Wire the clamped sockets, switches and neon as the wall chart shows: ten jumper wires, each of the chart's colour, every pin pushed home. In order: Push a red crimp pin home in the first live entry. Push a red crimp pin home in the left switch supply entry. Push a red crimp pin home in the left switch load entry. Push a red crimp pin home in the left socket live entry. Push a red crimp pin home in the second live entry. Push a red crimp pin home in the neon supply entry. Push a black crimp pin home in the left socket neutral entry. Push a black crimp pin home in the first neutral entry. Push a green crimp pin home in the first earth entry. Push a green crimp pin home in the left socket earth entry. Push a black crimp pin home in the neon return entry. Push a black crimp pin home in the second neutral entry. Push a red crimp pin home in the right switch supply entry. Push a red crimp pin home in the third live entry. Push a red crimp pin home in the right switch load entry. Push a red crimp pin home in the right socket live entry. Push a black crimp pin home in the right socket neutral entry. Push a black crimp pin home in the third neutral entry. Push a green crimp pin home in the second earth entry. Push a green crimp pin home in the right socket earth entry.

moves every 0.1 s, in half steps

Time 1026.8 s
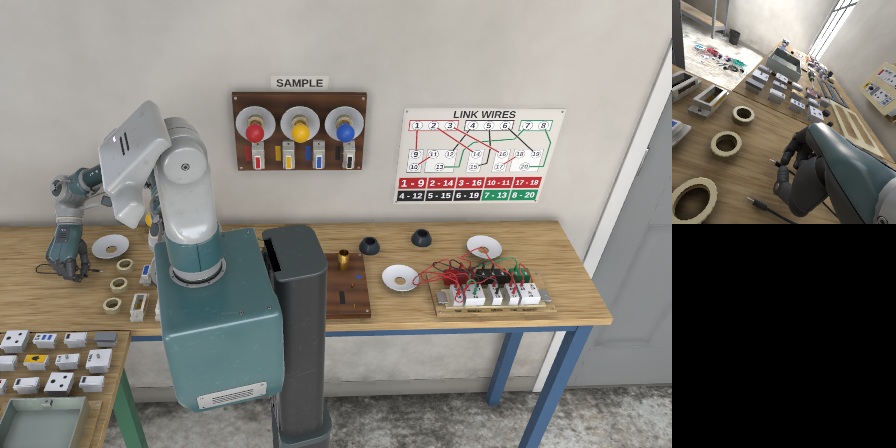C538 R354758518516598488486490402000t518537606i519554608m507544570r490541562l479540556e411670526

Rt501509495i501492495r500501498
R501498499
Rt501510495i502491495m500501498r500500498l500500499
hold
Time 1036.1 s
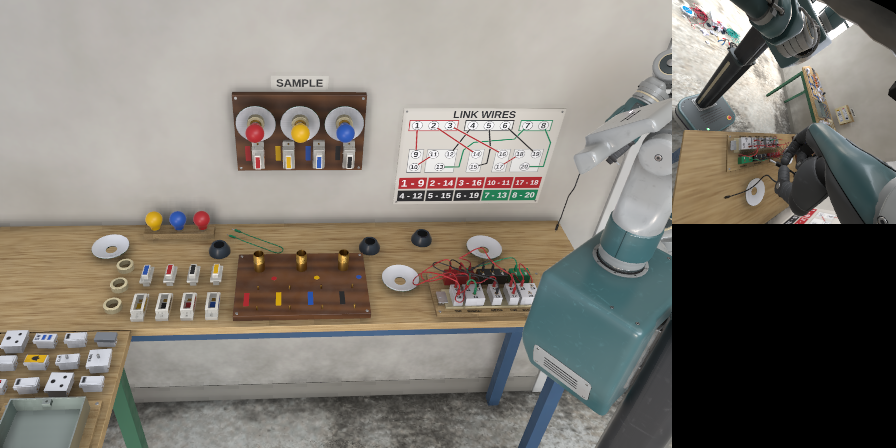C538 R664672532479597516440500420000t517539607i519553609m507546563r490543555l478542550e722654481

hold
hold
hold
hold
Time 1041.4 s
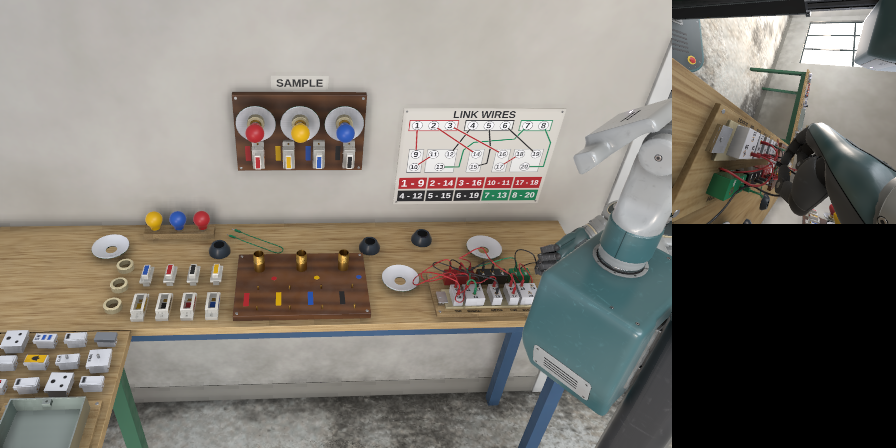C538 R631738513429559538453500412000t517539607i519553609m507546563r490543555l478542550e726667469

R489534500504498507500
R494518500t505526480i507475478
Rt504522484i505478482m500500499
Rt503519488i504481486m500500498r500501498l500501499
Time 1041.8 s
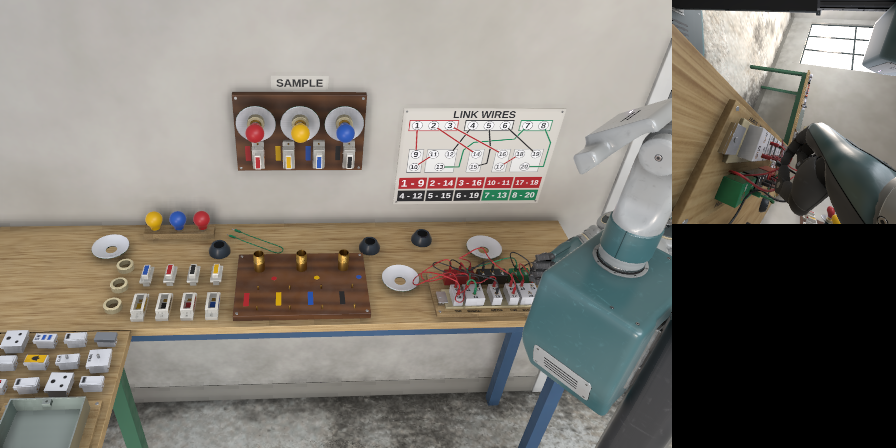C538 R630743513426556538454500411000t517539607i519553609m507546563r490543555l478542550e725669472

Rt503515491i504485489r500501499l500500499
Rt502514491
Ri503485489m500500501r500500501l500499501
hold
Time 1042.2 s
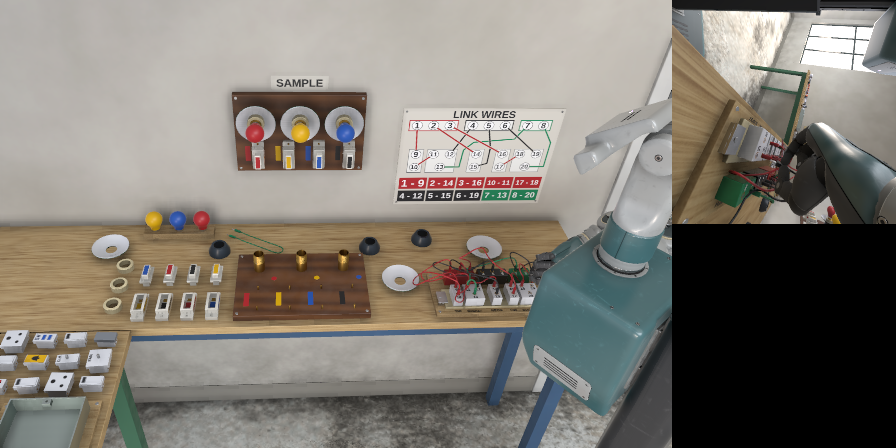C538 R630743513426556538454500411000t517539607i519553609m507546561r490544555l478542549e725669472

hold
hold
hold
R497498500
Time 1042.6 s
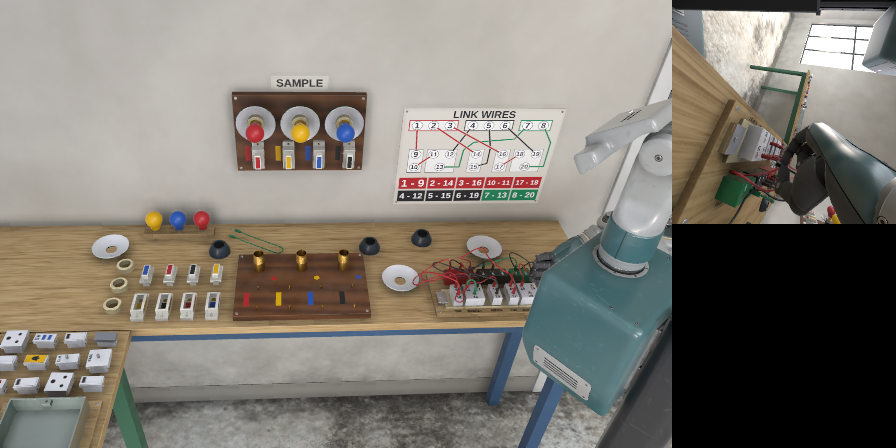C538 R630742513427556538454500411000t517539607i519553609m507546562r490544556l477542550e725669472

hold
hold
hold
hold
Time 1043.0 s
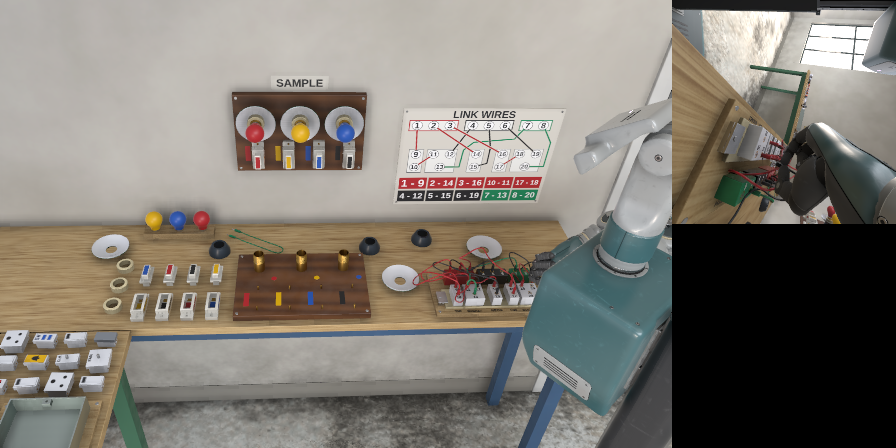C538 R630742514427556538454500411000t517539607i519553609m507546562r490544556l477542550e725669473

hold
hold
hold
hold
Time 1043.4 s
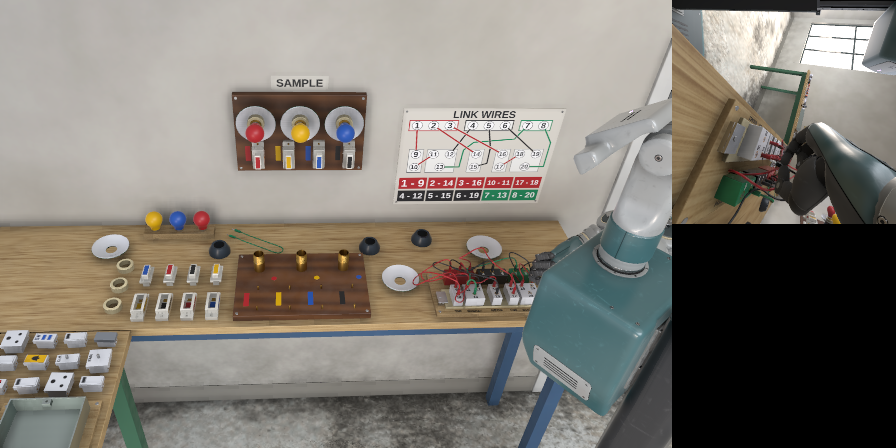C538 R630742514427556538454500411000t517539607i519553609m507546562r490544556l477542550e725669473

hold
hold
hold
hold
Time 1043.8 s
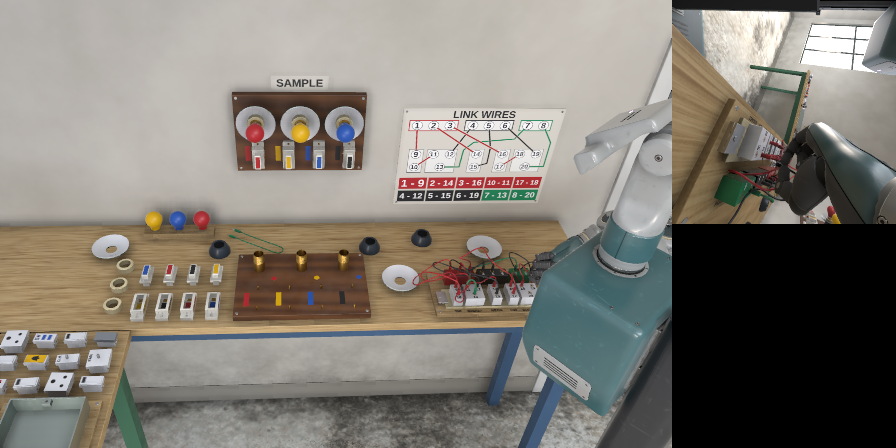C538 R630742514427556538454500411000t517539607i519553609m507546562r490544556l477542550e725669473

hold
R500502497503500508500e501500499
R504502496506500517500e501502496
R507506496510500524500e501510493
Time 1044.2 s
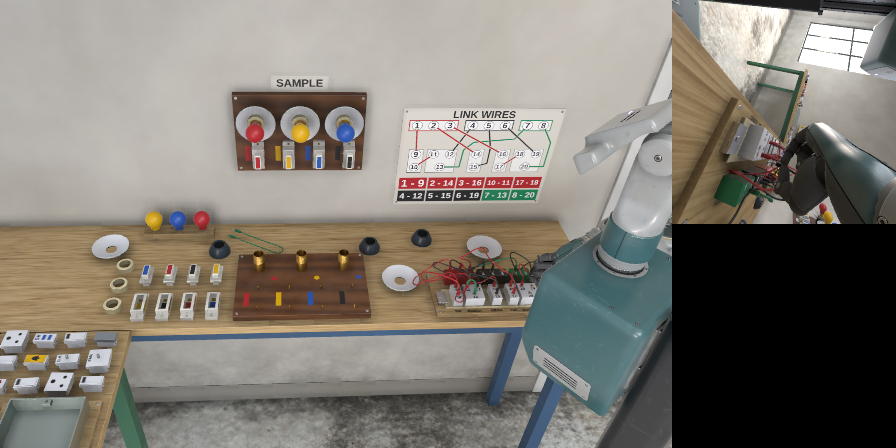C538 R630742513422549540454499411000t517539607i519553609m507546562r490544556l477542550e725669472

R506506494513500530500e500518494
R506510494514500531500e497518503
R507510493513500530500e489496531
R508510494510500524500e478472562
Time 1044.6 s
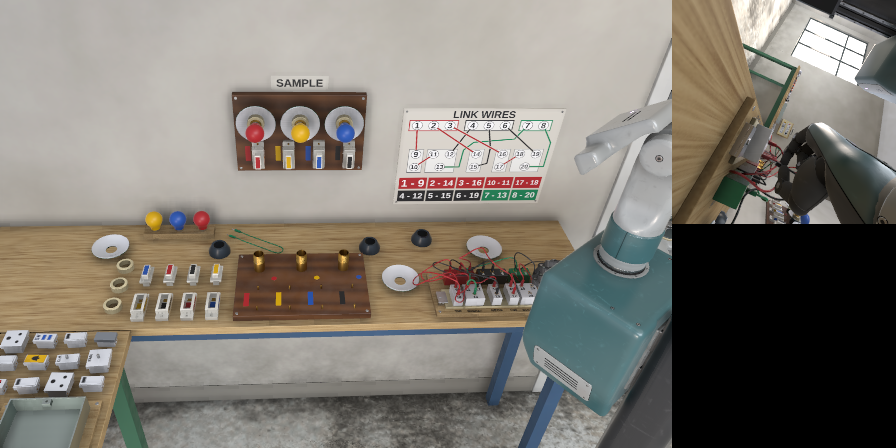C538 R632744512414527543454497411000t517539607i519553609m507546562r490544556l477542550e725671474

R506512497509500517500e472468571
R500512500506502511500e474482558
R497510500504502507500e480492540
R499506499
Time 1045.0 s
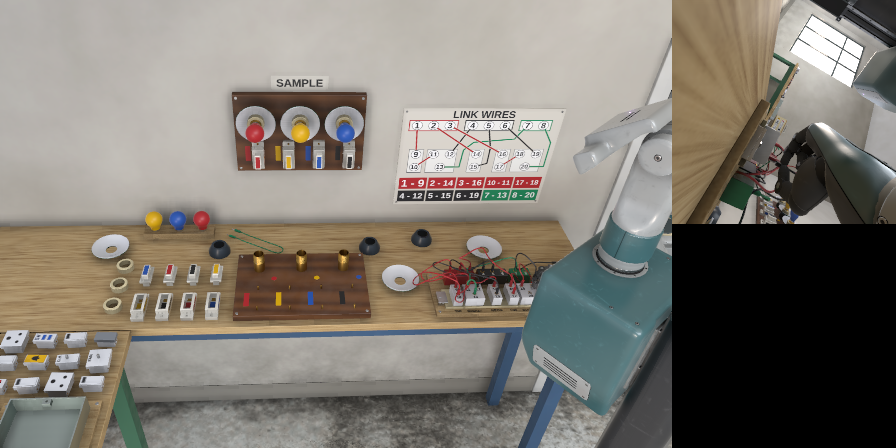C538 R632746513413519545454496411000t517539607i519553609m507546562r490544556l477542550e720666486

hold
hold
hold
hold
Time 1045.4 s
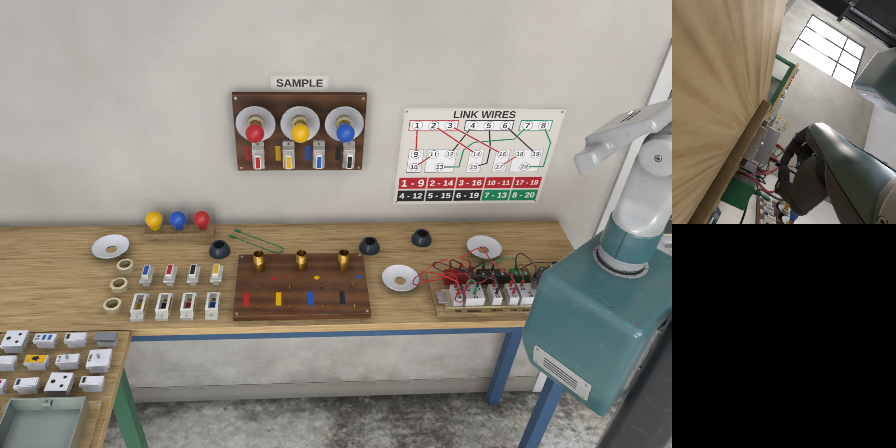C538 R632746513413519545454497411000t517539607i519553609m507546562r490544556l477542550e719666486

hold
hold
hold
R500500497
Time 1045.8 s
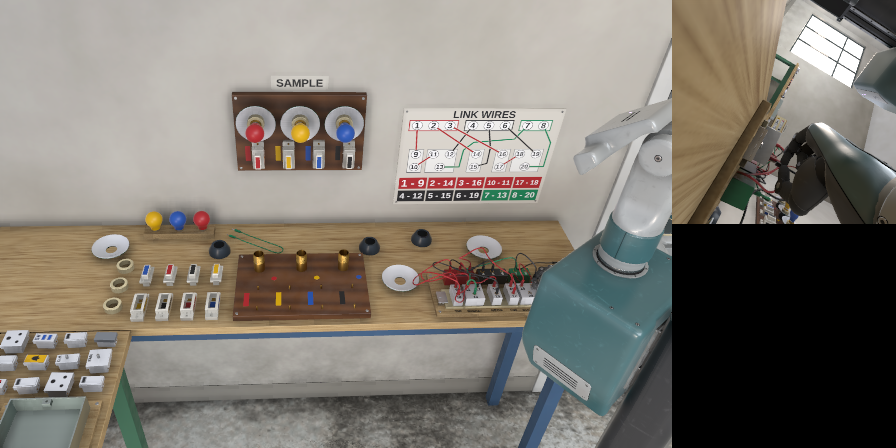C538 R632746513413519545454497411000t517539607i519553609m507546562r490544556l477542550e719666486

R500502497e493498513
R500506497e489496520
R497508497
R497506500
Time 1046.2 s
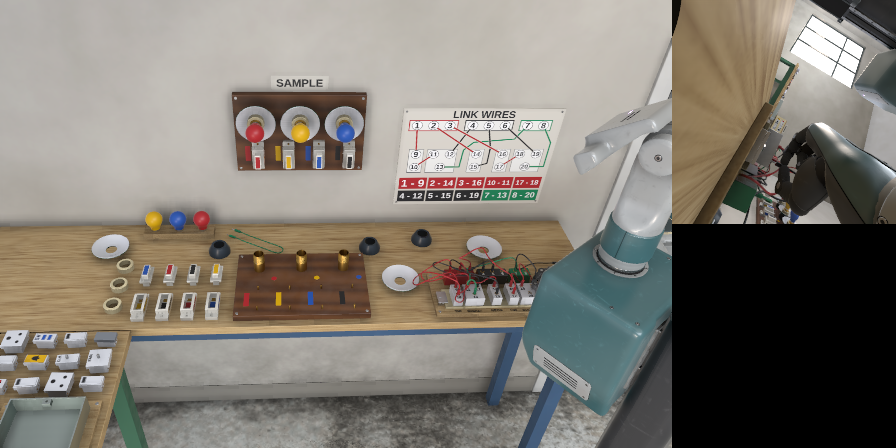C538 R632747512413518545454496411000t517539607i519553609m507546562r490544556l477542550e718665489

Rt504517489i504482487m500499501r500499500l501500501
Rt504520487i504480485
Rt505522484i505478482
R499502499t506526480i507475478
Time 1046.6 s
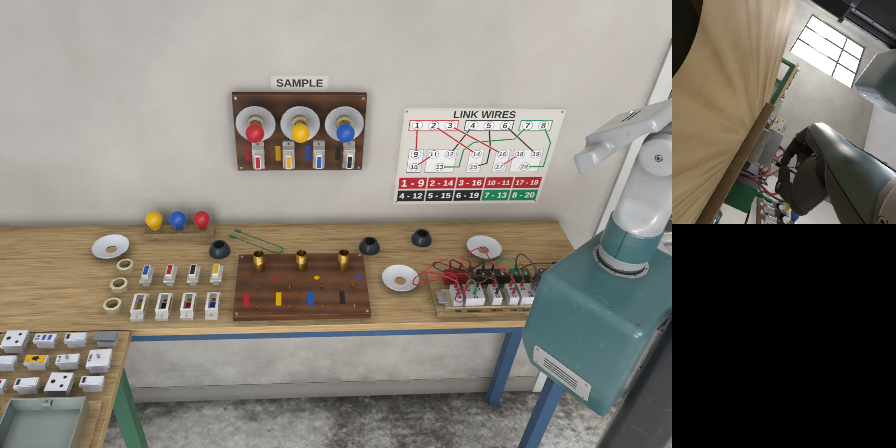C538 R632747512413518545454496411000t516539607i519553609m507545563r490543556l478542551e718665489

R499504499496500501500t506528478i507473475
R499506499493500504500
R499506499494500503500
hold
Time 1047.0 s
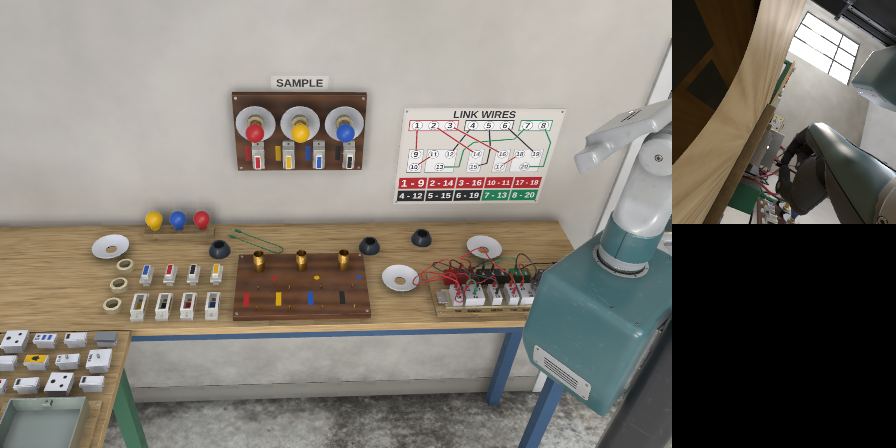C538 R632748513412518544454492412000t516539607i519553609m507545563r490543556l478542551e716666491

hold
R500502497e494498511
Re490498516
R499504499
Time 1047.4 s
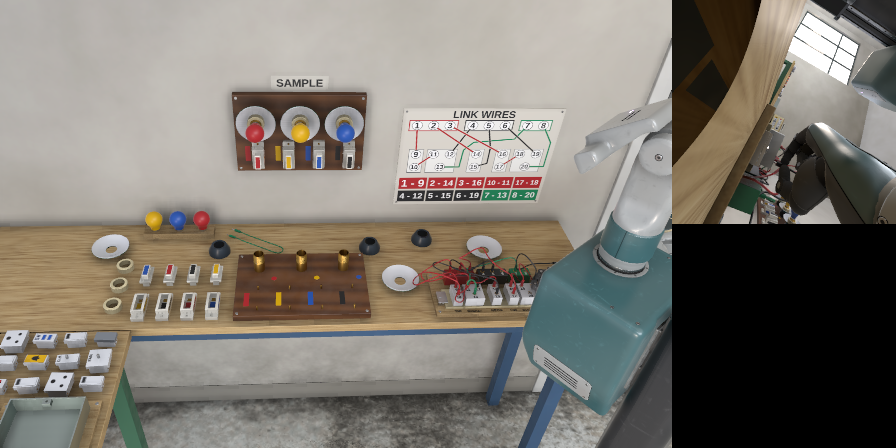C538 R632748513412518544454492412000t516540607i519554609m507545563r490543556l478542551e715665492

R499506499
hold
hold
hold
Rt506525480i507475478m500500501r500500501
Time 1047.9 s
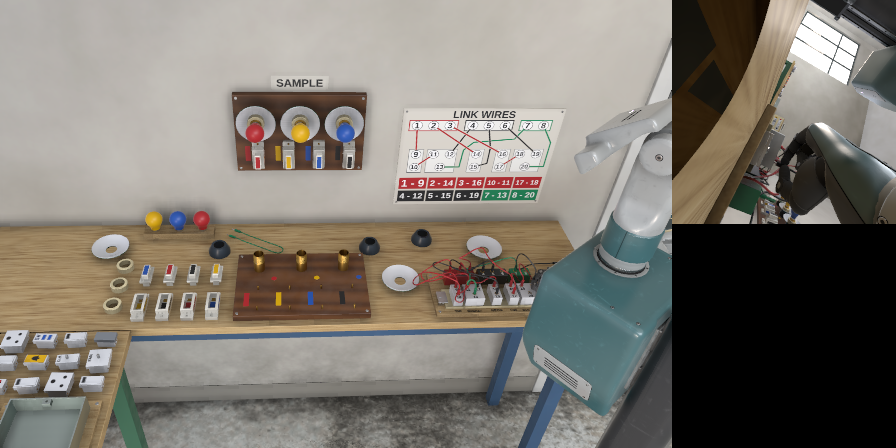C538 R632748513412518544454492412000t516540607i519554609m507545563r490543556l478542551e715665493

R499500499497500497500t504515489i504485488m500499505r500498503l500500502
R499498499493498487500t502501497i501499496m500498506r500499505l501497505e510490490
R499494499489496477500t501496499i499505498m500499506r500498505l501496506
R499490499483496463500t501496500i499506499l501498506
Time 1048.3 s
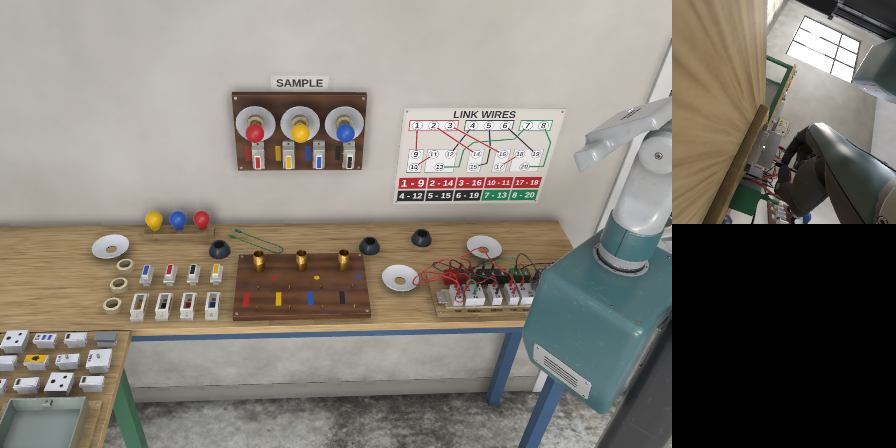C538 R632748513413528542455492411000t517538606i519555607m507543569r490541561l479539556e717663490

R497486500477496452500t501496501m500500502r500500502
R496486501473496445500t501498500i500502500m499500502r500500502
R494488503470496442500i500499500m499500502r500500502
R494488503468496438500t500501500i500499500m500500502r500500502e483470523
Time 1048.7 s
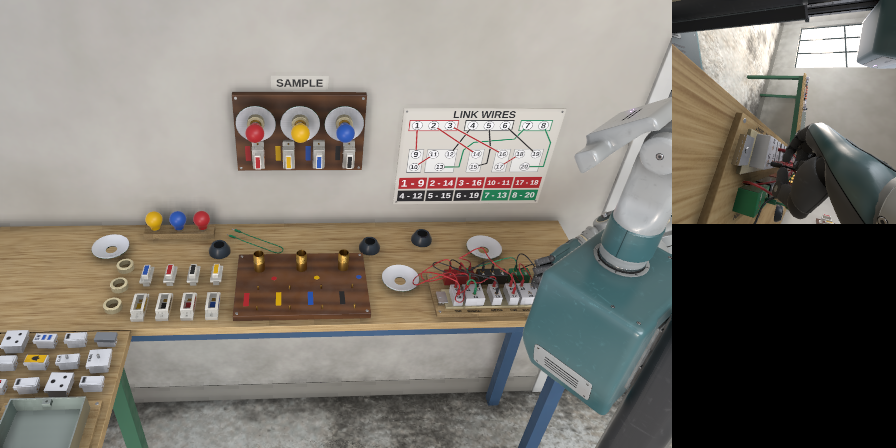C538 R632747512430564530455493411002t518535606i518559608m506543572r490541564l479539559e720657486

R493490504470496437500m500500502r500500502e475474540
R492492503468496435500
R492492503467498437500m500501502
R494496503471498441500
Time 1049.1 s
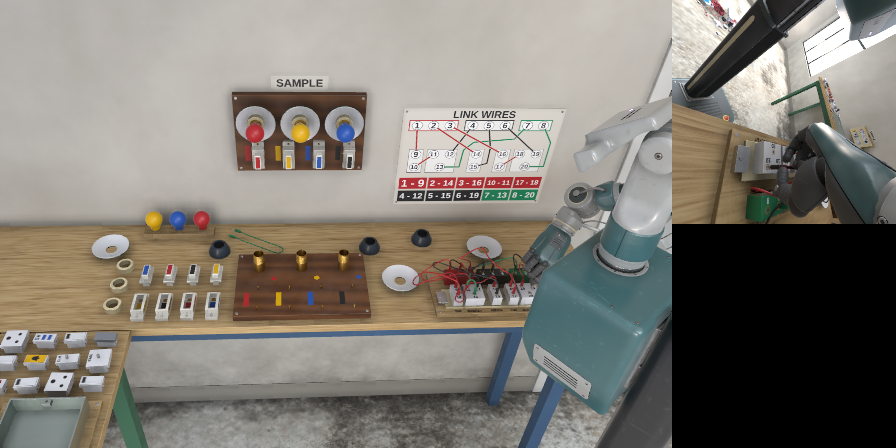C538 R632747512471595508455493411000t518536606i518559608m506543574r490541566l479539559e714657495

R497496503477498449500
R496498501483500461500
R497498500488500472500
R499500496493500484500
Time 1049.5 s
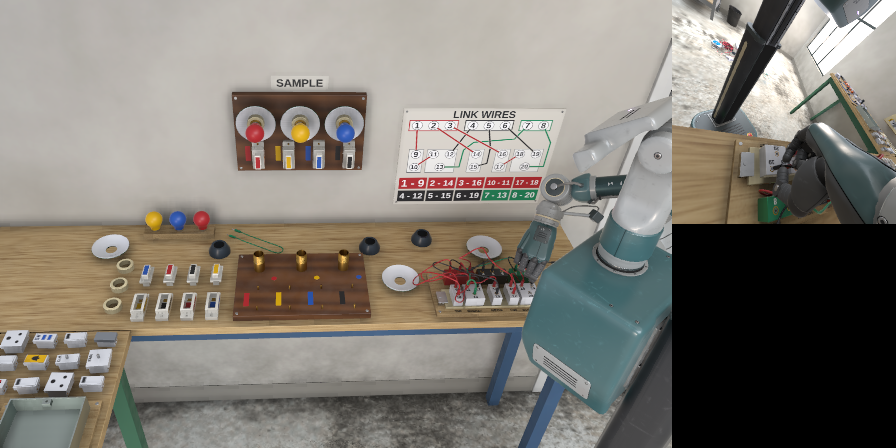C538 R633746513497600496454495411001t518536606i518559608m506544574r490541566l479539559e707665503

hold
hold
R500498497
hold
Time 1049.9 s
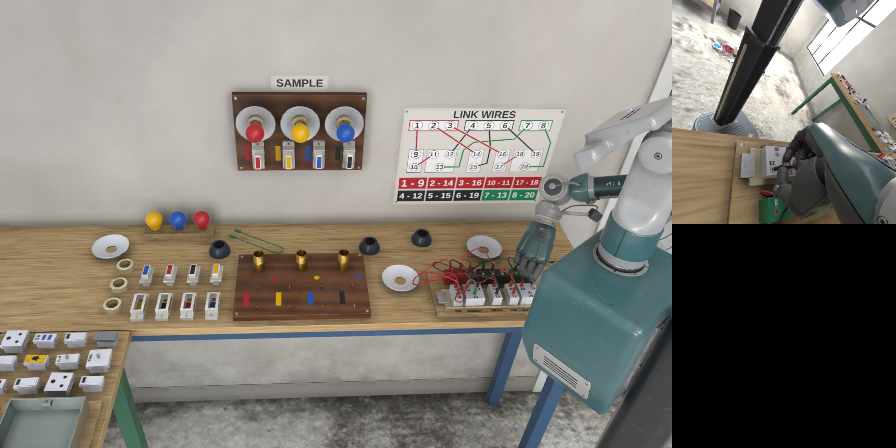C538 R633746512498600495454495411001t518536606i518559608m506544574r490541566l479539559e707666503

hold
hold
Rm499500500
hold
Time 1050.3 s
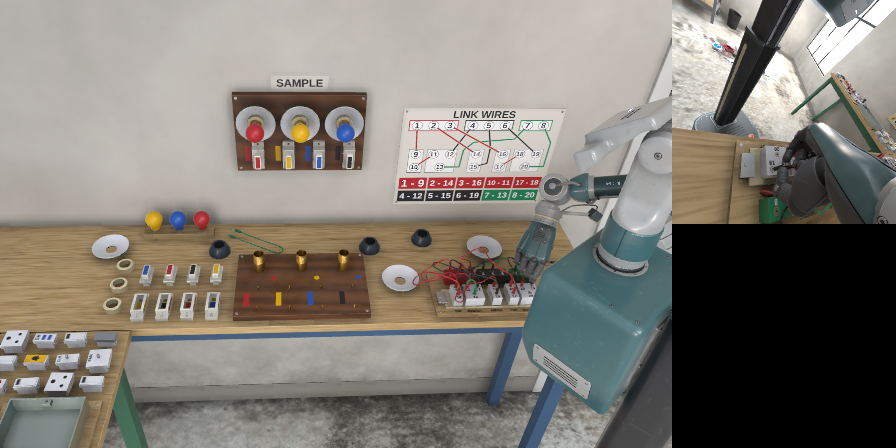C538 R633746512498600495454495411001t518536606i518559608m506544574r490541566l479539559e707666503

R500500497
hold
hold
R500500494m500500501
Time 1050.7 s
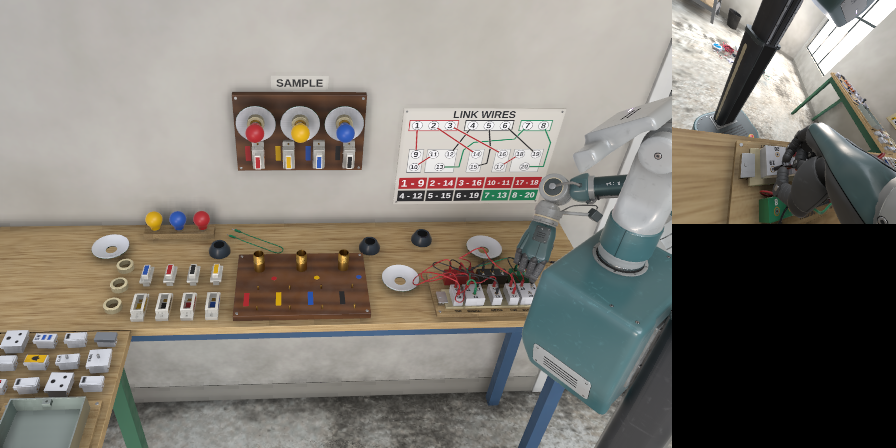C538 R633747512497600496454495411000t518536606i518559608m506543574r490541566l479539559e707666503

hold
R500500497m501500501
hold
Rt499502500i500497500
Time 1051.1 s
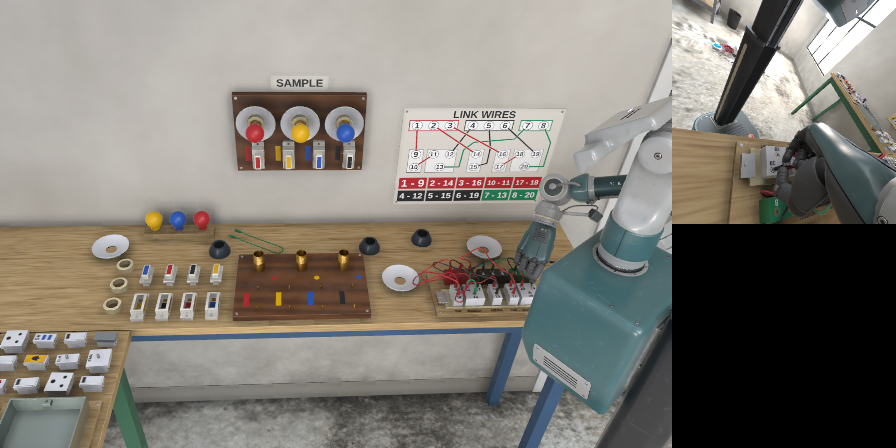C538 R633747512498600495454495411000t518536606i518559608m507543574r490541566l479539559e707666503

R500504494t500504500i501495500
R499506493
R499506493i501495500m499500500
Rt499503500i500495500
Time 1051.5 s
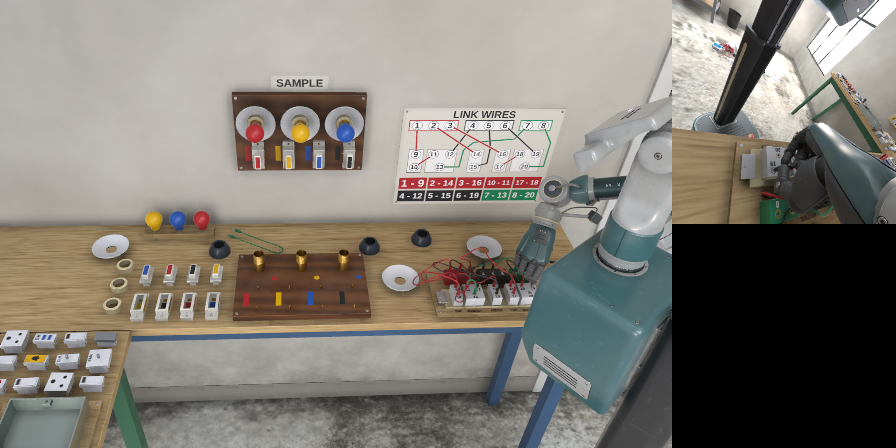C538 R633748512497600496454495411000t518539606i519553608m506543574r490541566l479539559e707666503

hold
R501502499t500499500i500499500
R501504499t502512493i503489493m500500498r500500499l500500499
R500510497t504521484i505480484m500500497r500500497l500500497
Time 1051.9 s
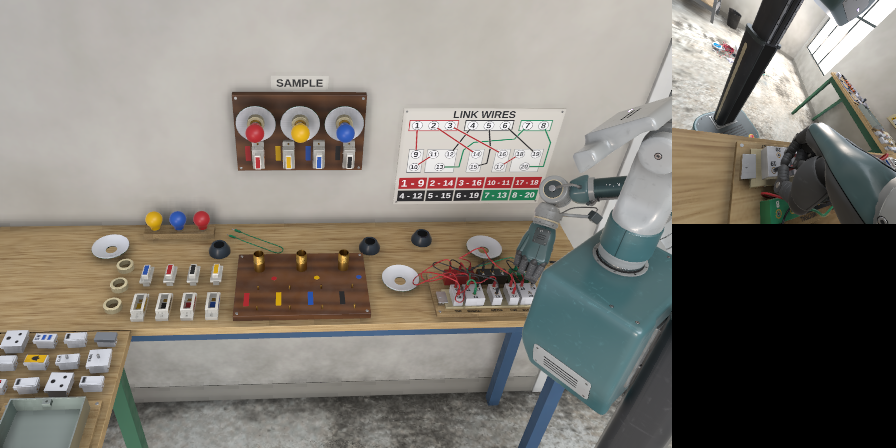C538 R633748512497600496454495411000t518539606i519552608m506543573r490541565l479539559e707666503

R500518497t504527478i506476478m500500497l501500497
R500526497i506476479m500500497r500500497
R503534497t504526480m500500497r500500497l501501498
R503538497m500500497l501501498
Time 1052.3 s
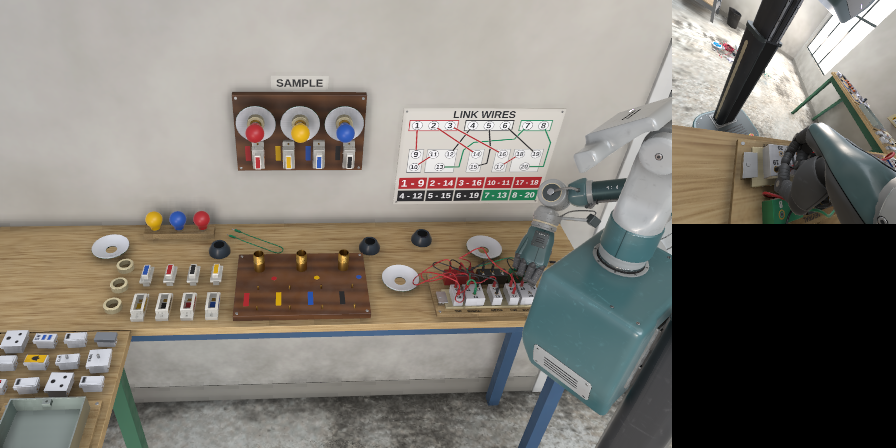C538 R633750512497600496454495411000t518541604i519552606m506543569r490541561l479539555e706667504

Ri506476481m500500497r500500497l500500498
R503530497t504525482i506476482m500500497l500500498
Rm500500497r500501497l500500498
Rt504525483i506476483m500500497l500501498
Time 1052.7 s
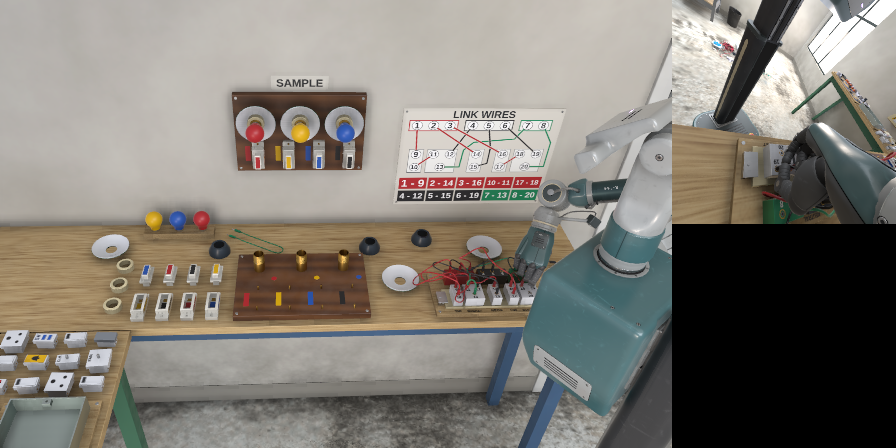C538 R633750512497600496454495411000t518541603i519553605m506544565r490541558l479540553e706667504

Rm500501498
Rm500501498r499501498l500501499
R501530499m500501499l500501499
R501532499
Rr500501499
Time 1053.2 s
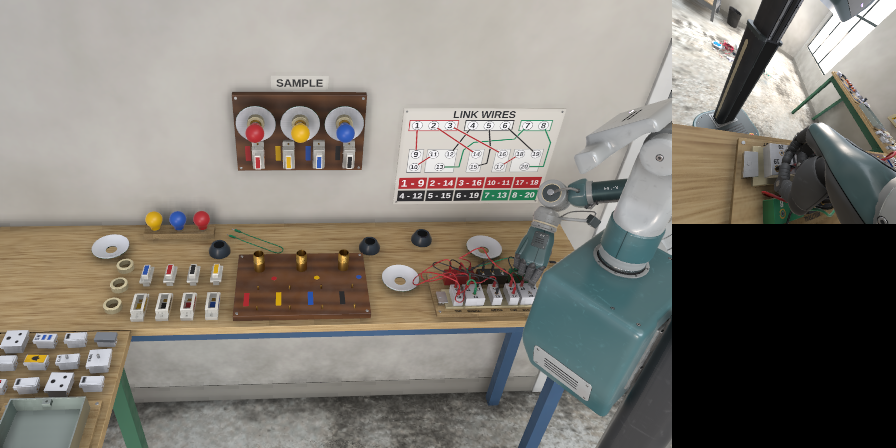C538 R633750512497600496454495411000t518541603i519553605m506545563r490543556l478541551e706668504

hold
hold
R501516496
R501502496
R500496497
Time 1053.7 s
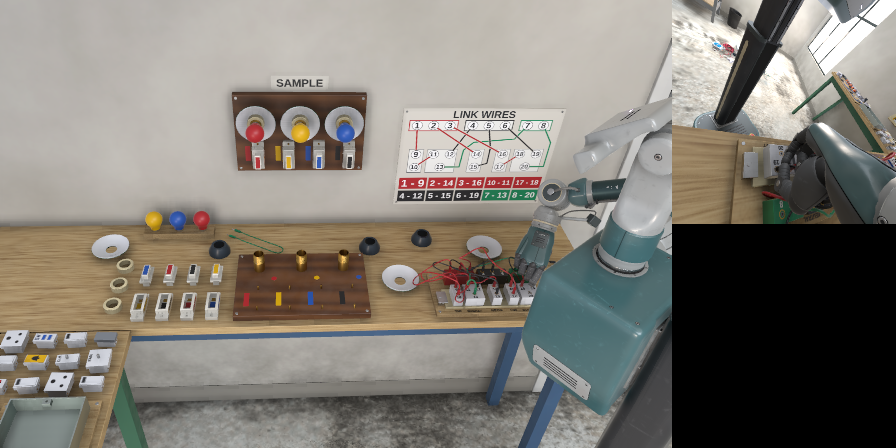C538 R633750512498600496454495411000t518541605i519553607m506545563r490543556l478541551e706667504

R500494497t504525481
R500496497i506475480
R500498497t504525479
hold
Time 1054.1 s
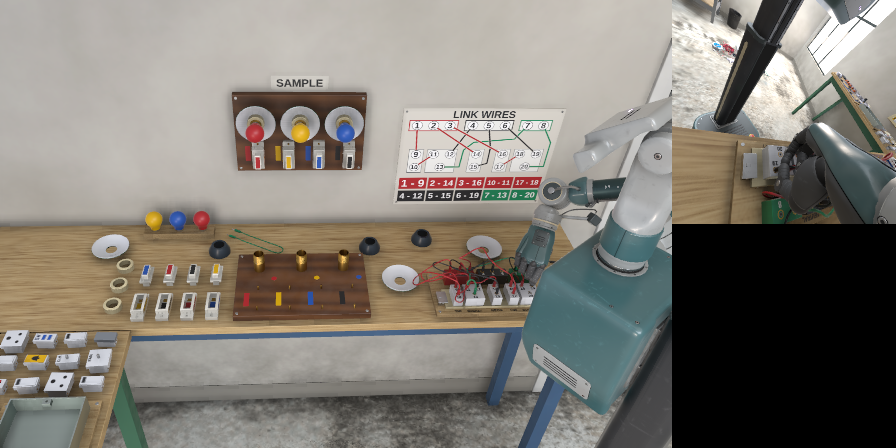C538 R633749512498600495454495411000t518541606i519552608m506545563r490543556l478541551e706667503

Rt504526479
Ri506475479
hold
Rt503519485i504482485m500500502r500499502l500500501
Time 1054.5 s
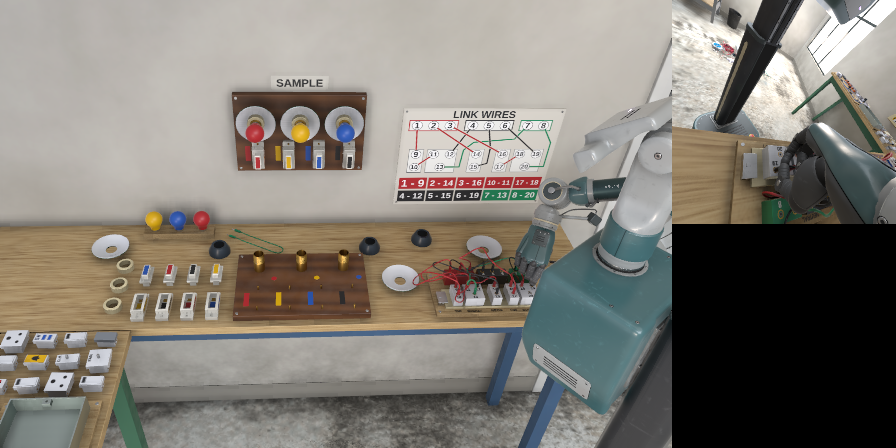C538 R633749512497600496454495411000t518541607i519552608m506545563r490543556l478541551e706667503

Rt501504495i501496495m500500504r500498507l501498505
Rt500493500i499507500m500498508r500498506
Rt500492500i499509500m500499509l501498506
Rt500491501i499510501r500500502
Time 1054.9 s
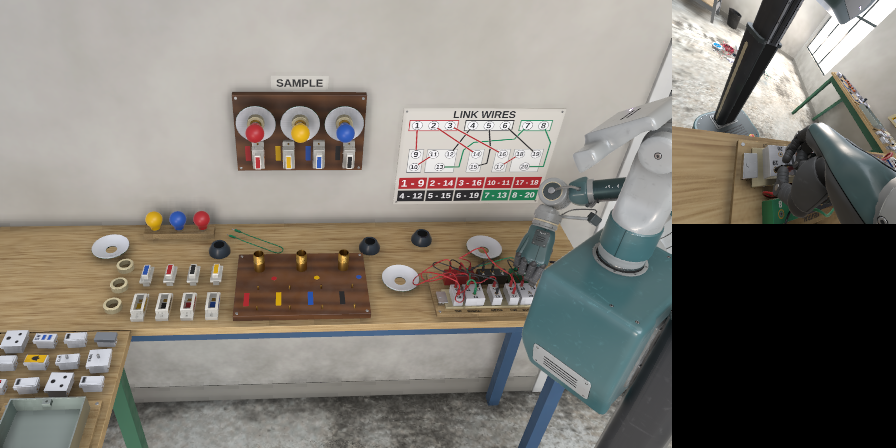C538 R633749512498600495454495411002t518535606i518560607m506543572r490540562l479539557e706667503

Rt499496501i499504501r500500502l500500503
Rm500501503r500500502
R500496497t500501500i500499500r500500502
R501478501500498500500m500500502r500500502
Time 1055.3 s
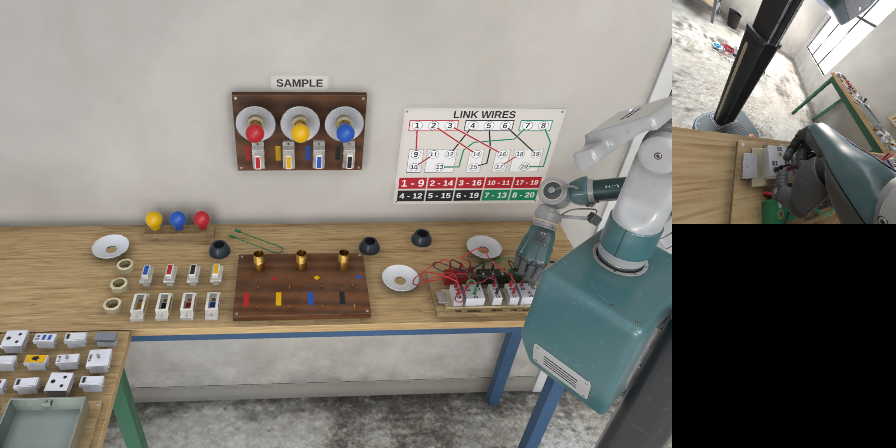C538 R633748512498600495454495411006t517533607i518562608m506544575r490540565l479539559e707667503

R507456507500494503500
R521446527503482508500i500499500
R536450549504470516500m500500499
R543466562503466517500
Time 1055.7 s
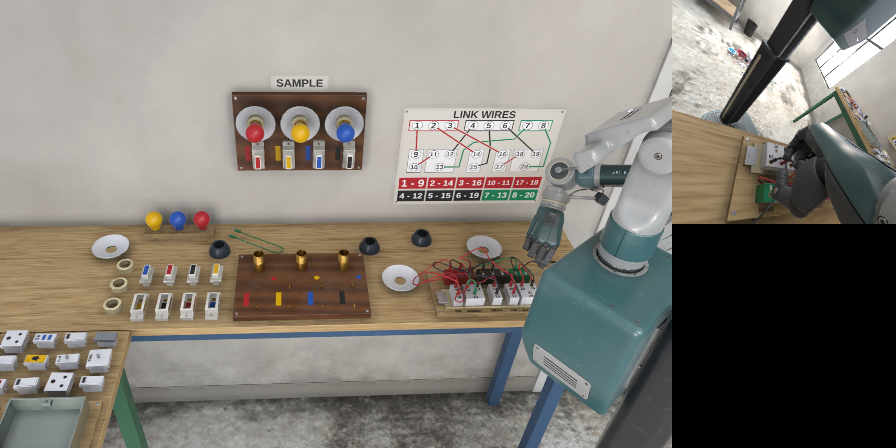C538 R637739518492600497466494406005t518533606i518561608m506544575r490540566l479539559e708664502

R543486562502466516500
R534496548502472513500
R523498531501480510500
R510498513
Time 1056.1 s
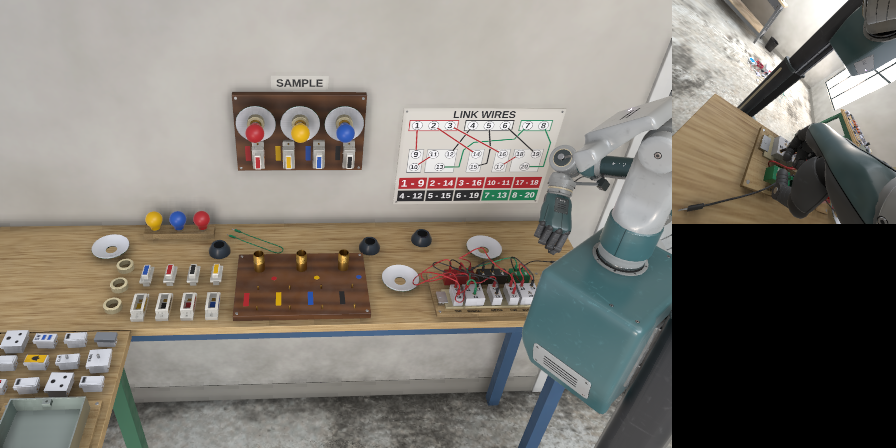C538 R644737529481598494487492401004t518533606i518561608m506544575r490540566l479539559e707665503

R501498501
hold
hold
R500500497
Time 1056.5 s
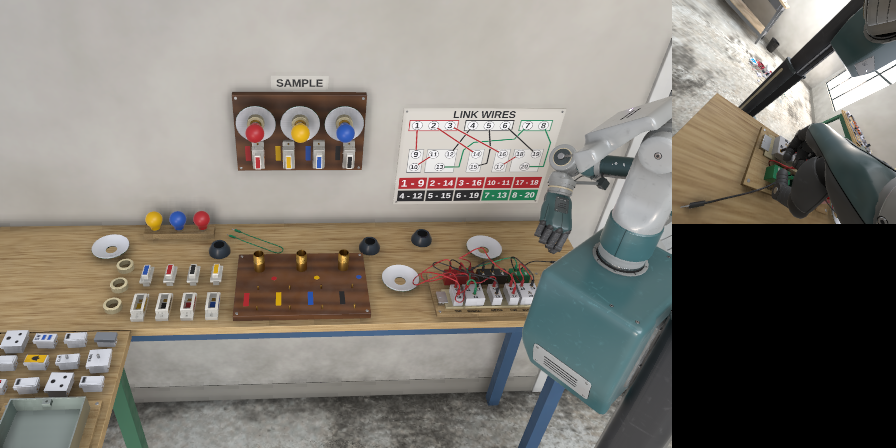C538 R644737529482598494487492401004t518533606i518561608m506544575r490540566l479539559e707665503

hold
hold
R510506510500492503500
R519512524500484508500
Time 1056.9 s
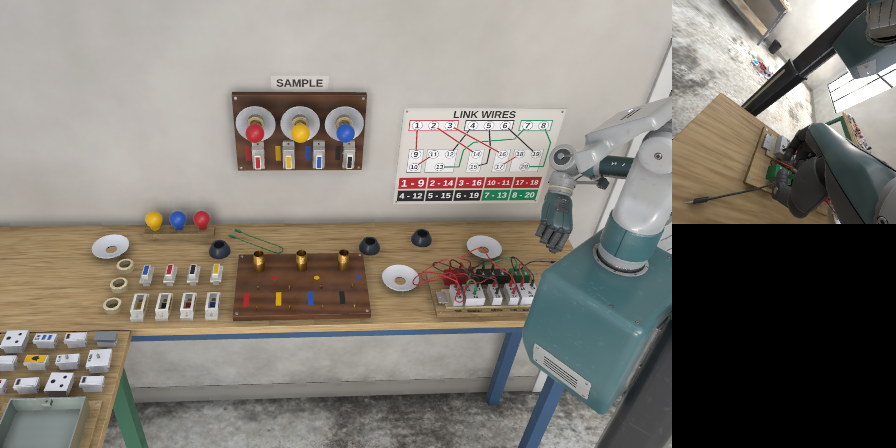C538 R646738531480598494491492401004t518533606i518561608m506544575r490540566l479539559e706666504

R527520541499478513500
R534528551497474514500
R534548548499474513500
R527562538499476510500
